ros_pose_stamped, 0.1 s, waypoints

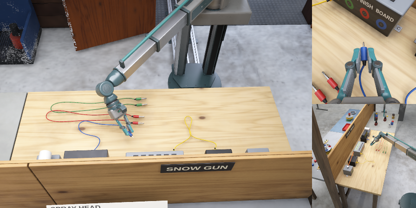R 834 -499 86, 60 45 -66, 64 -77 6, 13. Base. Camera 1583 -430 1328, -59 4 -81, 5 100 2
pose: {position: {x: 0.8342, y: -0.4992, z: 0.0862}, orientation: {x: -0.854, y: -0.319, z: -0.395, w: 0.115}}
gripper: {position: 0.0125}
base: {forward: 0.0000, left: 0.0000, turn_left: 0.000}

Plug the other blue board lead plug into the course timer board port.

pose: {position: {x: 0.8466, y: -0.4979, z: 0.0867}, orientation: {x: -0.889, y: -0.198, z: -0.410, w: 0.048}}
gripper: {position: 0.0000}
base: {forward: -0.0005, left: 0.0000, turn_left: 0.000}
